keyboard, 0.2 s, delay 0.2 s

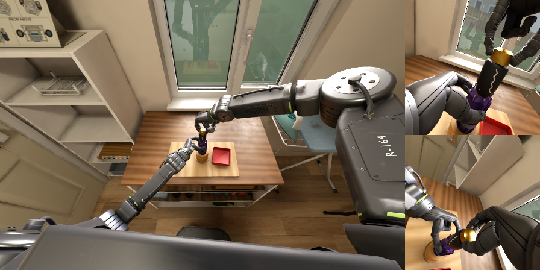R 1 495 411, 1 100 -1, -79 1 61, 22, tips 12 21 104, 20 56 106, 6 55 105, -8 34 50, -18 33 45. L -6 600 410, 79 50 35, 40 0 -92, 41, tips 13 -10 105, 20 -63 106, 5 -64 105, -8 -36 47, -18 -35 43. Base. Head 5 52. Camera 762, 0 79 61, 100 0 0

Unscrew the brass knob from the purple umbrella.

R> d1 s1 q22 x15 L> x15 thumb -1 0 0 index 0 1 0
